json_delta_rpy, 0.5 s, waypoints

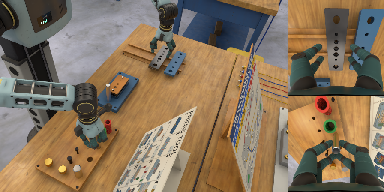R 497 -305 90, 0 0 -100, 96 -26 0, 10, tips 19 -13 130, 19 14 131, -19 6 128, -19 -6 128. L 502 314 65, 0 0 -100, 100 1 0, 67, tips 19 41 131, 19 -41 131, -19 -41 131, -19 41 131. Camera 791 -629 803, -24 62 -74, 90 43 7

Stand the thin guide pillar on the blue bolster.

{"right": {"position": {"x": 0.5, "y": 0.3, "z": 45.5}, "grip": 0.00, "thumb": {"thumb_x": 0.0, "thumb_y": 18.2, "thumb_z": -8.9}, "index": {"index_x": 0.0, "index_y": -28.6, "index_z": -15.9}, "middle": {"middle_x": 0.0, "middle_y": -19.0, "middle_z": -11.0}, "ring": {"ring_x": 0.0, "ring_y": 18.0, "ring_z": -11.0}}, "left": {"position": {"x": 0.0, "y": 0.1, "z": 0.0}, "thumb": {"thumb_x": 0.0, "thumb_y": 0.8, "thumb_z": -0.1}, "index": {"index_x": 0.0, "index_y": -0.2, "index_z": 0.0}, "middle": {"middle_x": 0.0, "middle_y": -0.4, "middle_z": 0.0}, "ring": {"ring_x": 0.0, "ring_y": 0.3, "ring_z": 0.0}}}
